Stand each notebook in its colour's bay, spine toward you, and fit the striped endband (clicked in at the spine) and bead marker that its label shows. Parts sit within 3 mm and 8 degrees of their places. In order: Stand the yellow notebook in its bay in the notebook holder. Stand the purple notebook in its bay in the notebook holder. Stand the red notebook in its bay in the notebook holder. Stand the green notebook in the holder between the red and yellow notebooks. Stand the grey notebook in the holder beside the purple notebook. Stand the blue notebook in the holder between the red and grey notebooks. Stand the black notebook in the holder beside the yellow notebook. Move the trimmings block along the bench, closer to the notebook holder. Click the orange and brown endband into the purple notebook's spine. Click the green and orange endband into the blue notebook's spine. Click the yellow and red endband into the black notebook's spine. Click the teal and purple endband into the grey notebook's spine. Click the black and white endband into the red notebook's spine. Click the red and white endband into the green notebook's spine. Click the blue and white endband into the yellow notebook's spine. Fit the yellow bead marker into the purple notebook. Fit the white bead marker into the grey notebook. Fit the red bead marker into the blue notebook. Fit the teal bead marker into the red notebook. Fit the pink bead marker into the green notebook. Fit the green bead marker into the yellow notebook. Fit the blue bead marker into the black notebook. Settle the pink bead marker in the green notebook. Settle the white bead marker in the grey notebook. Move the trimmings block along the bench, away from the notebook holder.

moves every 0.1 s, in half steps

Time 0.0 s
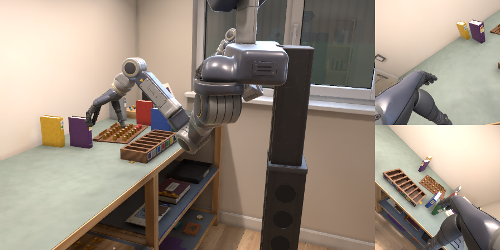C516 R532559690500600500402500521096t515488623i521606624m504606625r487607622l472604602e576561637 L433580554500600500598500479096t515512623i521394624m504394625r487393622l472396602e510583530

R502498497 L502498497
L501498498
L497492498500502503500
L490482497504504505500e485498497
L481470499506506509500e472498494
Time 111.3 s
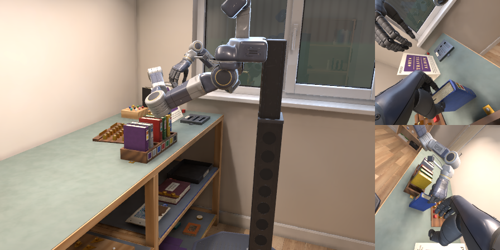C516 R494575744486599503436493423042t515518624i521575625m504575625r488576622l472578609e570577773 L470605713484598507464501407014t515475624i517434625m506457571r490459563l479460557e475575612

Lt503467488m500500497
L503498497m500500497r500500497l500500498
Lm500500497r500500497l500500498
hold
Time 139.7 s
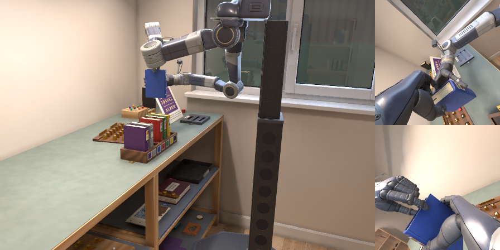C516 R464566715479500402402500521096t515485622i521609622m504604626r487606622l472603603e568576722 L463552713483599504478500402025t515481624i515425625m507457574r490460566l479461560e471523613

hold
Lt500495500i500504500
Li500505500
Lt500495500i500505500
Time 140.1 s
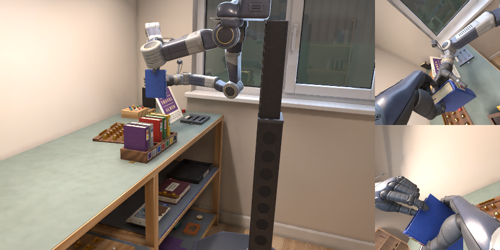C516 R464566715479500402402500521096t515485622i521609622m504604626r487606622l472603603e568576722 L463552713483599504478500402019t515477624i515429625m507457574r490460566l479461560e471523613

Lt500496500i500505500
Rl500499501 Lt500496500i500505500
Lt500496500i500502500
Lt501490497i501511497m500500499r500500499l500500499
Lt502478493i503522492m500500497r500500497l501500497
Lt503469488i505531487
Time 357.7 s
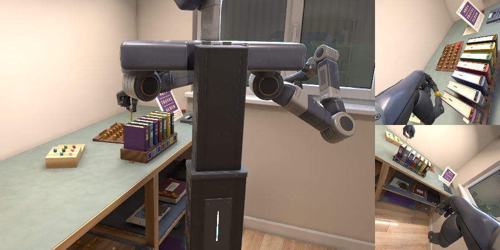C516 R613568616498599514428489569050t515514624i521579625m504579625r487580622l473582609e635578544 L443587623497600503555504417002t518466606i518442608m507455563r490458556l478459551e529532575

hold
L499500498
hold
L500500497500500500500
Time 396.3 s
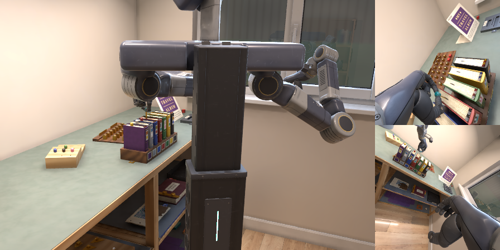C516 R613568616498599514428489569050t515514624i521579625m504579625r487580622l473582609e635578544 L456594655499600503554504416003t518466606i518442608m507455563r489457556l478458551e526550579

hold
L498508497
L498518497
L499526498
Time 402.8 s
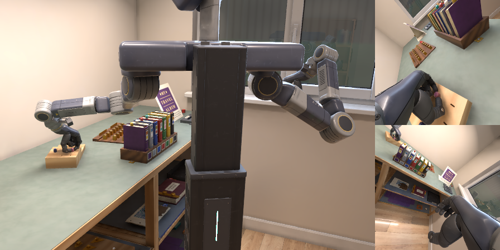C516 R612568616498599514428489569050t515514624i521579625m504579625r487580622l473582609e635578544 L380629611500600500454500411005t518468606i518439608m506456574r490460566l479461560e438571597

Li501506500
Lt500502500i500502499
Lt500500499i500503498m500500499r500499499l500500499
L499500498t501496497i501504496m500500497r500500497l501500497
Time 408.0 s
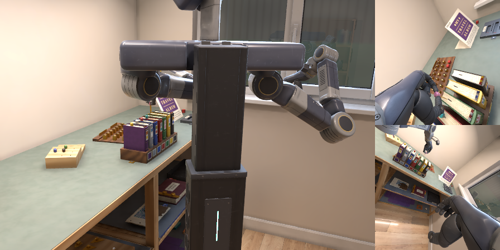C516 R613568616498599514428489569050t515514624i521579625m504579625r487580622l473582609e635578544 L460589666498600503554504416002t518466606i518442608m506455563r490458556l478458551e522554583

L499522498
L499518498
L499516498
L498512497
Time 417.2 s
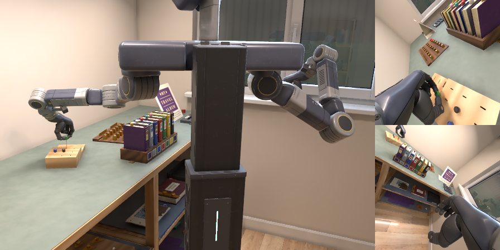C516 R612568616498599514428489569050t515514624i521579625m504579625r487580622l473582609e635578544 L372617622500600500462500407002t518466606i518442608m506455563r490459557l478458551e434564597

L580454545500474500500
L588462549500476500500e608490535
L588466549500476500500e612486527
L587466548500474500500e612488517
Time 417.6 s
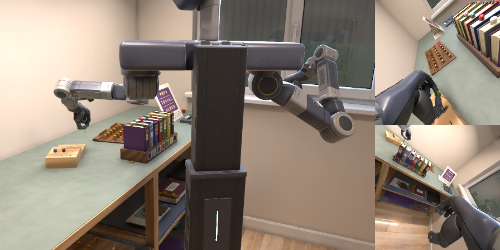C516 R613568616498599513428489569050t515514624i521579625m504579625r487580622l473582609e635578544 L391609633499600501481500402002t518466606i518442608m506455563r490458556l478458551e457561605

L587466548502474499500e609488507
L587466551502476499500e608486498
L587468551500476500500e606486489
L587468551501476502500e603488482
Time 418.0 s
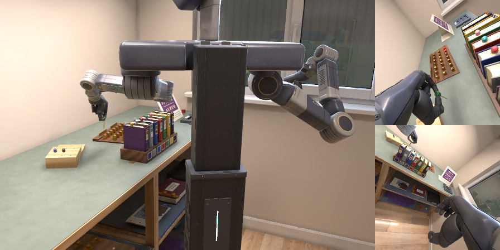C516 R613568616498599514428489569050t515514624i521579625m504579625r487580622l473582609e635578544 L410601644500600501500501400002t518466606i518442608m506455563r490458556l478458551e481559605

L585466549501474502500e596488475
L587466548502474499500e591488468
L585466549502474499500e581488465
L585466549500474500500e574488463
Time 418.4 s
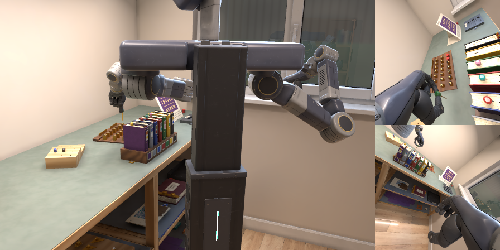C516 R613568616498599514428489569050t515514624i521579625m504579625r487580622l473582609e635578544 L430594655499600502520502402002t518466606i518442608m506455563r490458556l478458551e501556598

L587466551501476502500e563490464
L587466551503476500500
L587466551502474499500
L584466550502474499500
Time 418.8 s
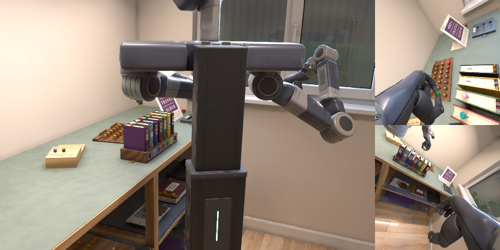C516 R613568616498599514428489569050t515514624i521579625m504579625r487580622l473582609e635578544 L449587667498600502538503407002t518466606i518442608m506455563r490458556l478458551e513554591

L583474549503474500500e523496481
L576486543502476499500e517496485
L546508526502480499500
L516528508502486499500
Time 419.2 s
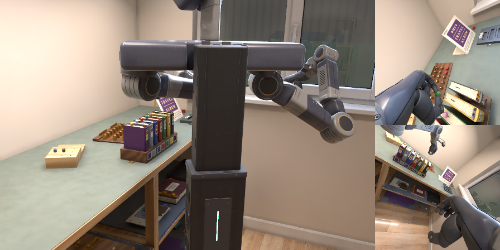C516 R613568616498599514428489569050t515514624i521579625m504579625r487580622l473582609e635578544 L465584676497600503553504415002t518466606i518442608m506455563r490458556l478458551e517554588

L500524500
L499508498
L498500497
hold
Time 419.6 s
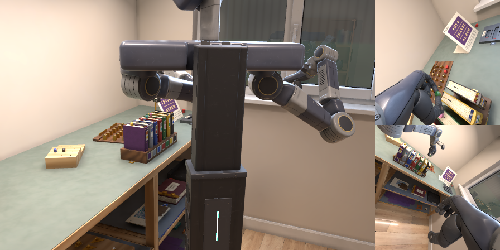C516 R613568616498599514428489569050t515514624i521579625m504579625r487580622l473582609e635578544 L465588677498600503556504417002t518466606i518442608m506455563r490458556l478458551e517556587

L498500497500500500500
hold
hold
L499498498
hold
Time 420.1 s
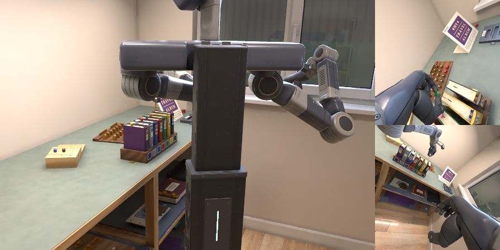C516 R613568616498599514428489569050t515514624i521579625m504579625r487580622l473582609e635578544 L465588677498600503556504417002t518466606i518442608m506455563r490458556l478458551e517557587

hold
hold
L496510495500500497500
L494522495501500492500
L495524496
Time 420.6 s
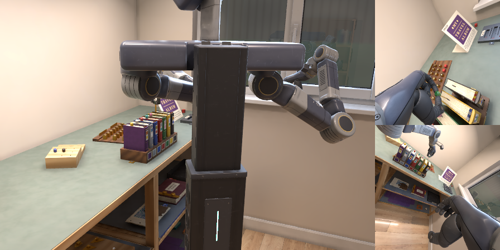C516 R613568616498599514428489569050t515514624i521579625m504579625r487580622l473582609e635578544 L465591676501600503556502417002t518466606i518442608m506455563r490458556l478458551e516557587

L496518498
L498514497
L499512496
hold
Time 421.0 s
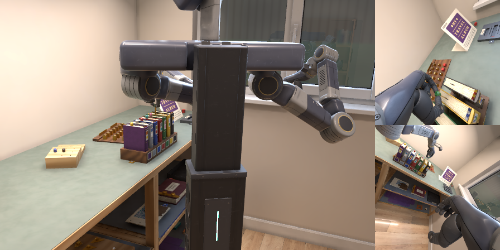C516 R613568616498599514428489569050t515514624i521579625m504579625r487580622l473582609e635578544 L465594676501600503556502417002t518466606i518442608m506455563r490458556l478458551e516559587

L499502498
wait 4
L498498497
hold
L498498497t500495498r500499499
hold
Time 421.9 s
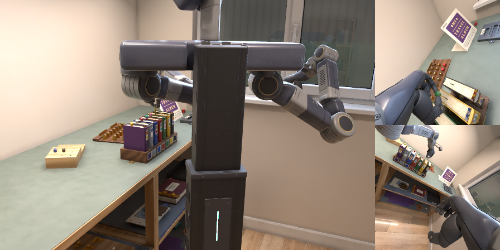C516 R613568616498599514428489569050t515514624i521579625m504579625r487580622l473582609e635578544 L465594676501600503556502417002t518466606i518442608m506455563r490458556l478458551e516559587

L498498497
hold
L498504497
L498514497
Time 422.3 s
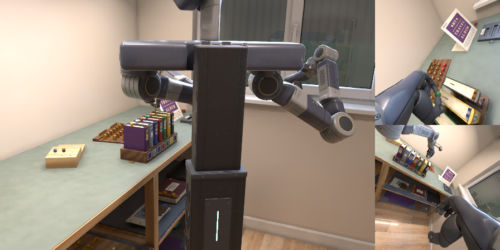C516 R613568616498599514428489569050t515514624i521579625m504579625r487580622l473582609e635578544 L465594676501600503556502417002t517466606i518442608m506455563r490457556l478458551e516560586

L498522497
L499526498e500508497
L499526498
L499520498
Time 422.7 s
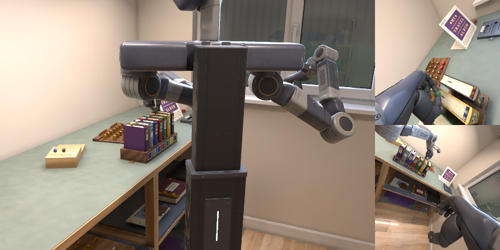C516 R613568616498599514428489569050t515514624i521579625m504579625r487580622l473582609e635578544 L465600676501600503556502417002t517466606i518442608m506455563r490457556l478458551e516562586

L498514497
L498510497
Lt501497499i501503498
L499500498t500499500i500501500
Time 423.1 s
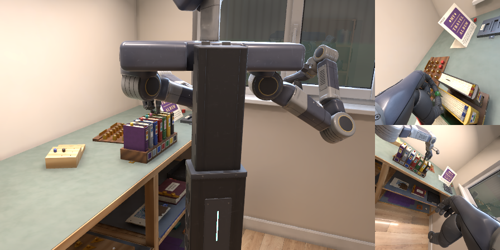C516 R613568616498599514428489569050t515514624i521579625m504579625r487580622l473582609e635578544 L465602676501600503556502417002t517466606i518442608m506455563r490457556l478458551e516563585

Lt500502500i500499500
Lt500503500i500497500
Lt500504501i500497499
Lt500503501
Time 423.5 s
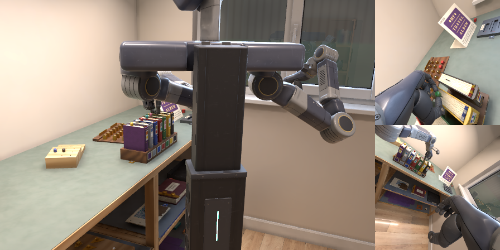C516 R613568616498599514428489569050t515514624i521579625m504579625r487580622l473582609e635578544 L465602676501600503556502417006t518469606i518439608m506455563r490457556l478458551e516563585

Lt500502500
hold
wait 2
L496478495500506500500t500501500i500499500
L487458489500514500500
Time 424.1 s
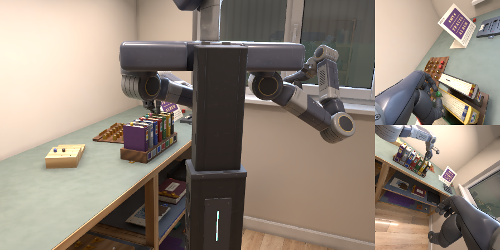C516 R613568616498599514428489569050t515514624i521579625m504579625r487580622l473582609e635578544 L465601676501600503554502416009t518470606i518438607m506455563r490457556l478458551e516562586

L457468472500518500500t500499500i499498500m500501505r500502503l500501503
L429492453500522500500t500499500m500501506r500502506e488490514
L416508443498524501500m500500506r500501504l501502506e480494520
L412516441498524501500m500500506r500499505
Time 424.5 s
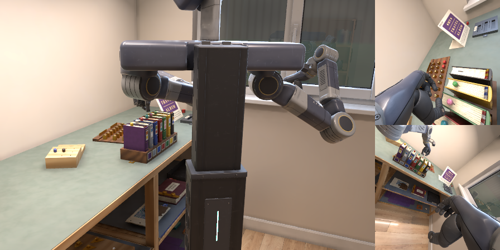C516 R613568616498599514428489569050t515514624i521579625m504579625r487580622l473582609e635578544 L452597668501600503540502408009t518470606i518436608m506456568r490459560l478460555e514560589

L412520441500524500500m500501505r500500505l500500503
L413518442500524500500m500501504l500500502
L415518441498524501500r500501503l500500502e443508534
L414520439498522501500m500500501e434506536
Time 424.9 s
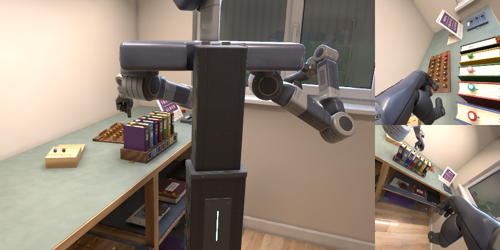C516 R613568616498599514428489569050t515514624i521579625m504579625r487580622l473582609e635578544 L433602655501600502523502403008t518470606i518436608m507457573r490459565l478460558e503562595

L413520442500522500500e424508535
L413518442500524500500m500500501e415510533
L413518442498524501500e408510527
L413520442498524501500e404510521
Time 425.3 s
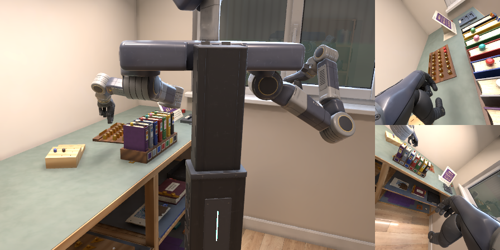C516 R613568616498599514428489569050t515514624i521579625m504579625r487580622l473582609e635578544 L414606643501600501506501400008t518470606i518436608m507457574r490460566l478461559e485564602

L415520441500524500500e399510514
L415518441500524500500e396510507
L413518442500524500500e394506501
L413518442500522500500
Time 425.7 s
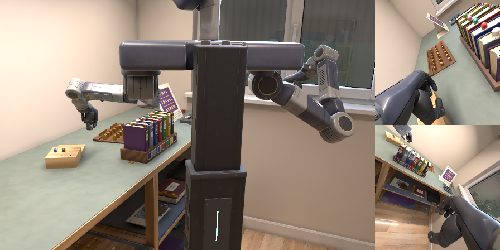C516 R613568616498599514428489569050t515514624i521579625m504579625r487580622l473582609e635578544 L395610631501600501488501401008t518470606i518436608m507457574r490460566l478460559e462566604

L413518442498522501500
L415520441498522501500
L415518441500522500500e396496467
L416518443501522502500e399492460
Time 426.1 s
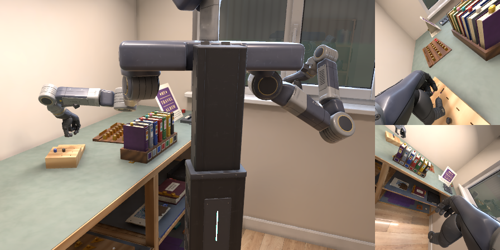C516 R613568616498599514428489569050t515514624i521579625m504579625r487580622l473582609e635578544 L377615618501600500471500404008t518470606i518436608m507457574r490460566l478460559e439567598

L418520446501522502500e403496449
L429526450500520500500e413496445
L458534469498516501500
L485538489500510503500
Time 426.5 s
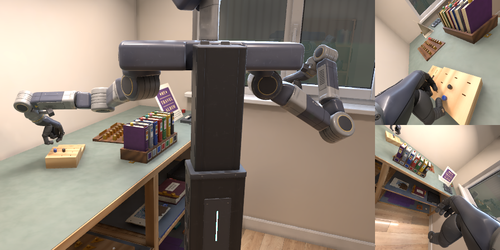C516 R612568616498599514428489569050t515514624i521579625m504579625r487580622l473582609e635578544 L362621608501600500457500410008t518470606i518436608m507457574r490460566l478460559e421567588

L499526498501506502500
hold
hold
hold
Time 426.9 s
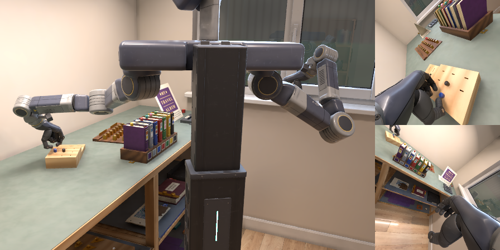C516 R612568616498599514428489569050t515514624i521579625m504579625r487580622l473582609e635578544 L362624608500600500454500411008t518470606i518436608m507457574r490460566l478460559e421568586

hold
hold
L503498500
hold
L502500499
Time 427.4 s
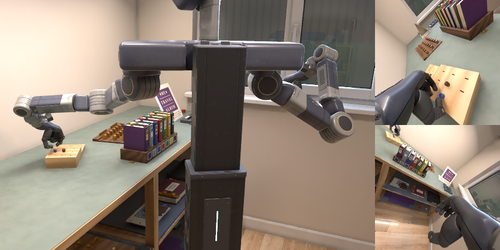C516 R612568616498599514428489569050t515514624i521579625m504579625r487580622l473582609e635578544 L362624609500600500454500411008t518470606i518436608m507457574r490460566l478460559e421568587

hold
hold
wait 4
L502508499
L500516497
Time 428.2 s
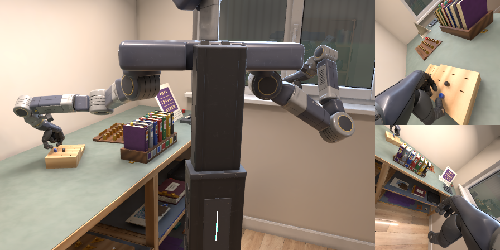C516 R612568616498599514428489569050t515514624i521579625m504579625r487580622l473582609e635578544 L362625609500600500454500411008t518470606i518436608m507457574r490460566l478460559e421568587

L500520497
L500518497
L500512497
L500504497
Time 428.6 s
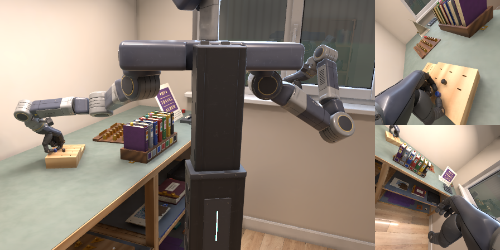C516 R612568616498599514428489569050t515514624i521579625m504579625r487580622l473582609e635578544 L362629608500600500454500411008t518470606i518436608m507457574r490460566l478460559e421570585

L502500499
Lt500496500i501504500
Li501505500
hold
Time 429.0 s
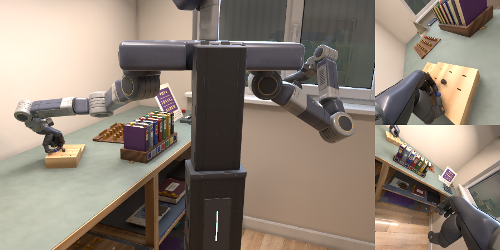C516 R612568616498599514428489569050t515514624i521579625m504579625r487580622l473582609e635578544 L362629609500600500454500411004t518467606i518440608m507457574r490460566l478460559e421570586

Lt500498500i500505500
Lt500502500i500501500
Lt500499499i500502499m500500498r500500499l500500499
Lt501496497i501504497m500500497r500500497l501500497
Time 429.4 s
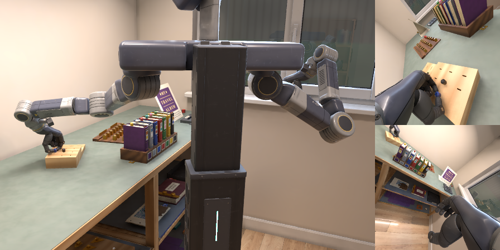C516 R612568616498599514428489569050t515514624i521579625m504579625r487580622l473582609e635578544 L362629609500600500454500411003t518467606i518441608m507457573r490460566l478460559e421570586

Lm500500497
Lt501495498i501505498m500500497r500500497
Lm500500497r500500497l500500498
Lt500495499i501505498m500500497l500500498
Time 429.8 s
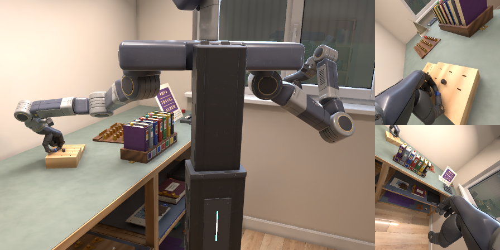C516 R612568616498599514428489569050t515514624i521579625m504579625r487580622l473582609e635578544 L362629609500600500454500411002t518466605i519442607m507457569r490460562l479460556e421570586

Li501506497m500500497r500500497l500500498
Lt500494498m500500497r500500497l501499498
Lm500500497l500499498
L500496497m500500497r500499497l500499498
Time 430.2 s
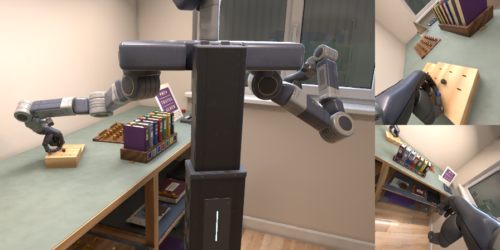C516 R612568616498599514428489569050t515514624i521579625m504579625r487580622l473582609e635578544 L362629609500600500454500411001t518466606i519442607m507457566r491460559l479459553e421570586

L500492497
L500486500
L500478500500498500500m500499499r499499499l500499499
L500460497500496500500
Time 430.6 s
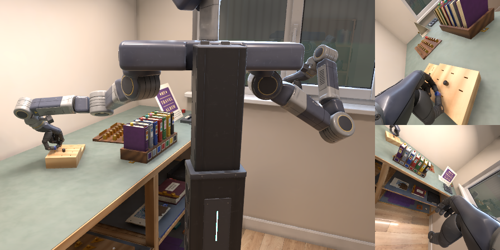C516 R612568616498599514428489569050t515514624i521579625m504579625r487580622l473582609e635578544 L362625609500600500455500410002t518466606i519442607m507456564r490459557l478459552e421569586

L500440497500494500500
L502416499500490500500m500499499r500498499e510464525
L504400499500486500500e511454529
L515394507500484500500e518454531
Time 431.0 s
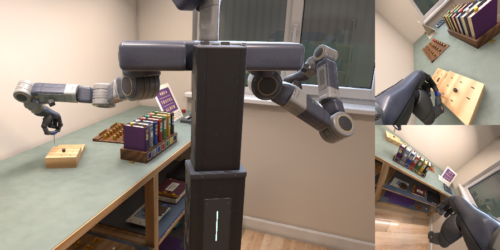C516 R612568616498599514428489569050t515514624i521579625m504579625r487580622l473582609e635578544 L362606609500600500463500407002t518466606i519442607m507455563r490457556l478458551e423562591

L523396515500482500500e529458533
L540408528502480499500e548466539
L558424539502478499500e565470544
L572444551500478500500
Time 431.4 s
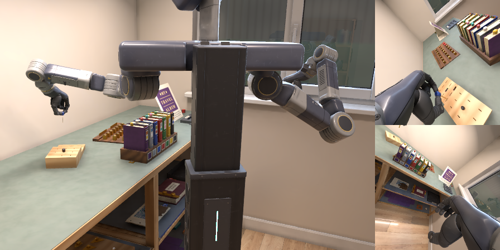C516 R612568616498599514428489569050t515514624i521579625m504579625r487580622l473582609e635578544 L373588616499600501478501402002t518466606i519442607m507455563r490457556l478458551e433554600

L581464557500478500500
L586484561500478500500
L586494561502480499500e608506523
L586498561502480499500e607504514
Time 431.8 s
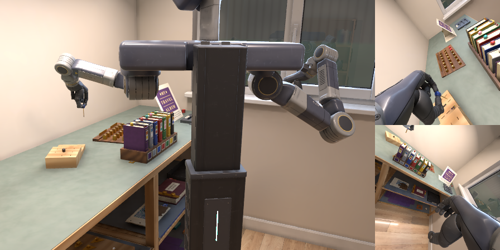C516 R613568616498599514428489569050t515514624i521579625m504579625r487580622l473582609e635578544 L392584630499600502494502400002t518466606i519442607m507455563r490457556l478458551e455555607

L586500561500480500500e605506505
L586500561500480500500
L586498561500480500500
L585500562500480500500
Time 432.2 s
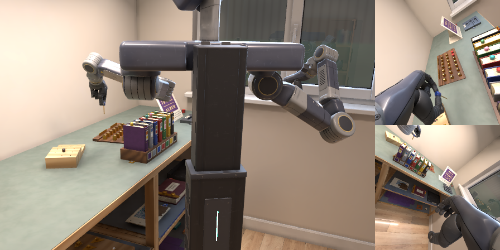C516 R613568616498599514428489569050t515514624i521579625m504579625r487580622l473582609e635578544 L411584644499600501510501401002t518466606i519442607m507455563r490457556l478458551e478557606

L585500562503480500500e588510475
L585500562503480500500e583506471
L586500561502480499500e574508469
L588498562500482500500e564508468
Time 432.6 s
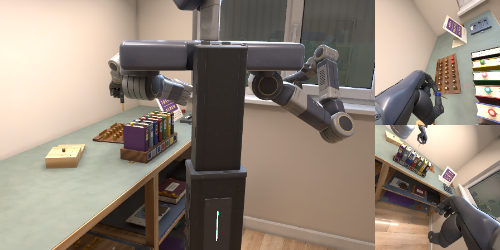C516 R613568616498599514428489569050t515514624i521579625m504579625r487580622l473582609e635578544 L430584658499600502525502403002t518466606i519442607m507455563r490457556l478458551e497559600

L585498562501482502500e553504471
L585498562503480500500
L585500562502480499500
L585500562502480499500
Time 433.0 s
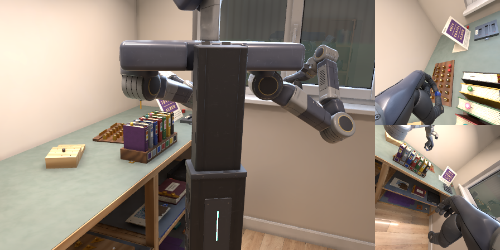C516 R613568616498599514428489569050t515514624i521579625m504579625r487580622l473582609e635578544 L450584673498600502538503408002t518466606i519442607m507455563r490457556l478458551e507560594

L585498562502480499500
L584498560503480500500
L575500555503482500500e504488502
L552510537502486499500
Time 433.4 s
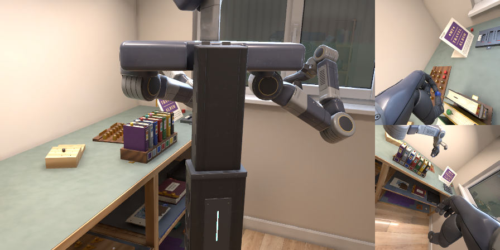C516 R613568616498599514428489569050t515514624i521579625m504579625r487580622l473582609e635578544 L467585686497600503551504414002t518466606i519442607m507455563r490457556l478458551e509559593

L529518519502490499500
L509514506502494499500
hold
hold
